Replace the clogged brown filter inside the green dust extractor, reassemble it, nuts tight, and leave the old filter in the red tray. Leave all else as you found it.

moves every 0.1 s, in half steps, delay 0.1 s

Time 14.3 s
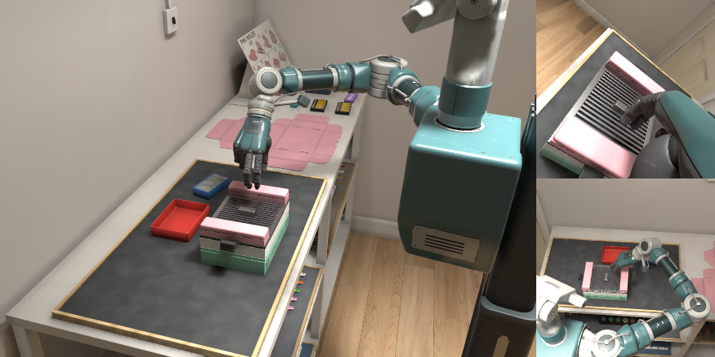C529 R497648526500600500472500404062t515507624i524583626m506587625r490540566l478539560e578599571

Rt500505500i500495500m500495500
Rt500504500m500496500
Rm500498500
Rt500505500i500497500m500496500l500500499
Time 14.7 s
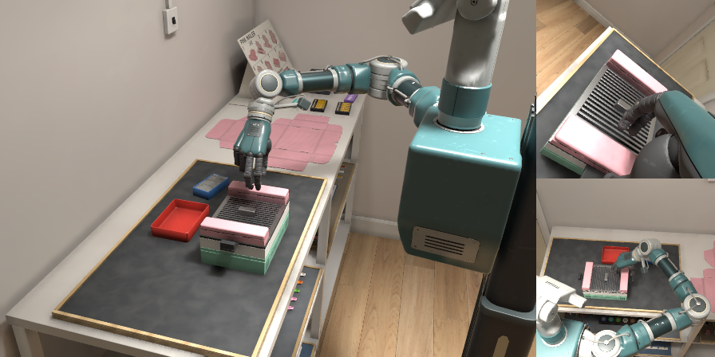C529 R497649526500600500472500404051t515513624i524578626m506580625r490540566l478539560e578599571

R500502497t500501500i500500499m500499500
R500512497t500501500i500501500
R500520497
R500524497
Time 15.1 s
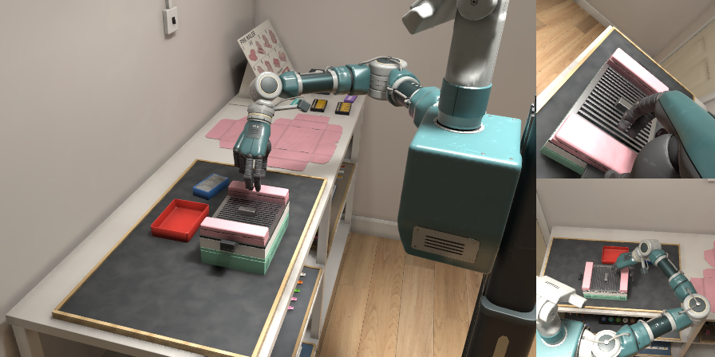C529 R497651526500600500472500404048t515515624i524579625m506578625r490540566l478539559e578600571

R500524497i500499500m500499500
R501520499t500506499i500496499m500497499r500500499
R503514497t500501500i500498500m500498500r500501500
Rt500505500i500497500m500497500r500500499
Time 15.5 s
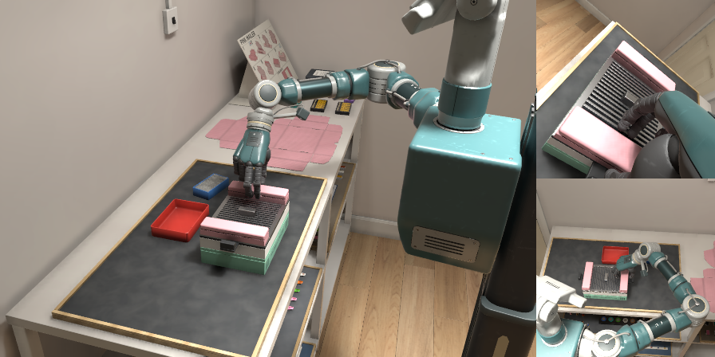C529 R497655526500600500472500404043t515518624i524576625m506576625r490540566l478539559e578602571

Rt501513498i499494499m500493499r500500498l501501498
R500498497t500502500i500499500m500499500r500500501l501500500
Rt500507499i500496500m500496499r500500499l501500499
Rt501514497i500492499m500493498r500500497l500500498
Rt501520495i499489498m500490497r500500497
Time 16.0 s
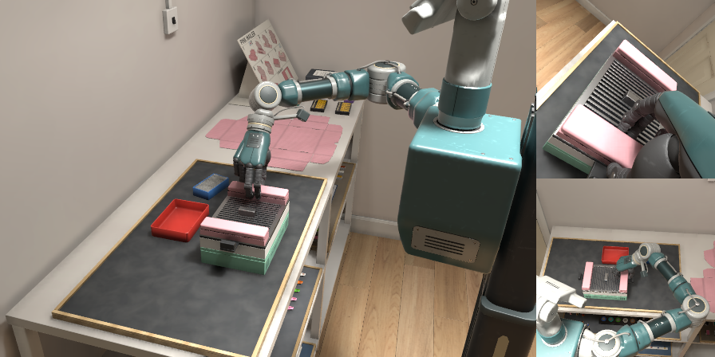C529 R497656526500600500472500404033t516524624i524572625m506572625r490540565l479539558e578602571

Rr500500497l501500497
R500492497t501520494i499489497m500489497r500500497l501501498
R500484497l501501498
R501476499r500500497l500500498
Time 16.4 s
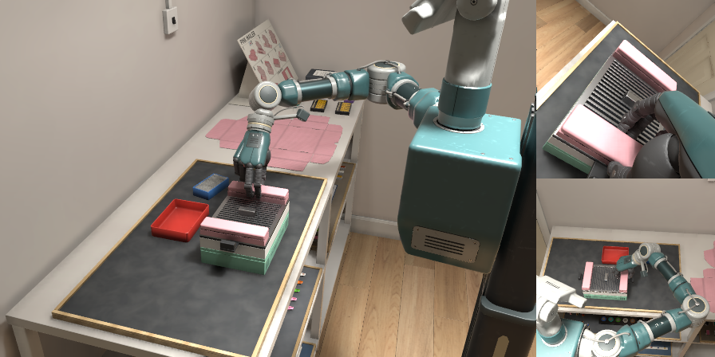C529 R497655526500600500472500404031t516525624i524571625m506571624r490540561l479540555e578602571

R503470497i499490498l500500498
R502476496
Rt502521494r500501498l500501498
hold
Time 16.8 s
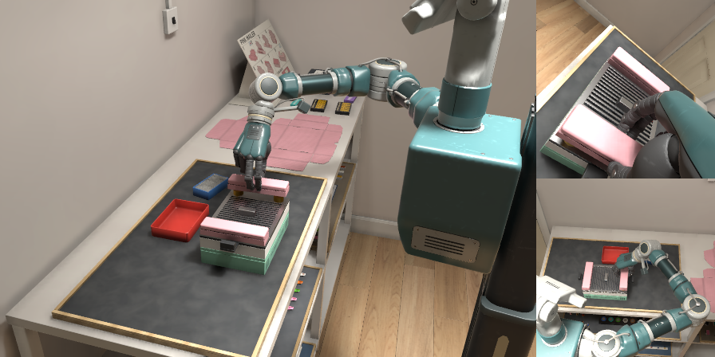C529 R497650526500600500472500404031t515525624i524571625m507571625r490540558l479540553e578600571

hold
R502488490500504500500i499489498r499501499l500501499
R501476477500512500500
R500474459501524501500e507484502
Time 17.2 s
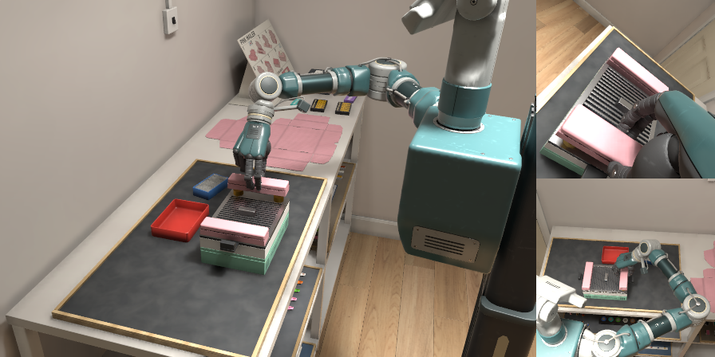C529 R497649525500600500470500405031t516525624i524571625m507571625r490541557l478541551e578599571

R499482441501534501500r500502499e507482502
R497486421500546500500e500480500
R497488407500554500500
R497490404500556500500
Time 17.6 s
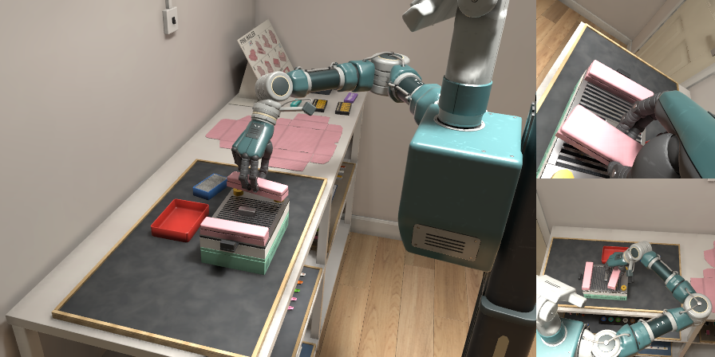C529 R496645511500600500444501417031t516525624i524571625m507571625r490543556l478542551e578595571

R497490407499556501500
R497492409499554501500
R497496409500554500500e427498475
R497498407500556500500e405506460
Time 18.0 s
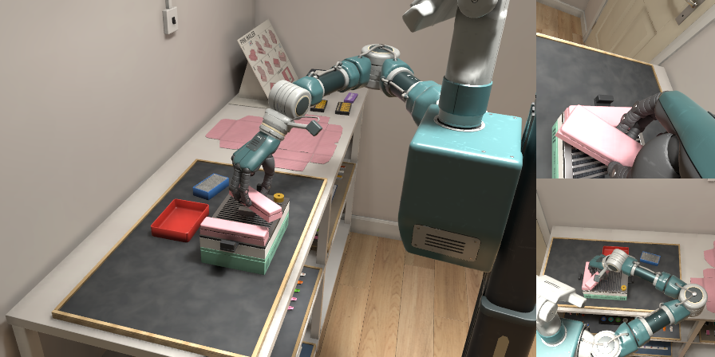C529 R496643491500600500416500446031t516525624i524571625m507571625r490543556l478542551e565591567

R496498402499560501500
R496496399500560503500
R496498399499560501500
R496508402499558501500
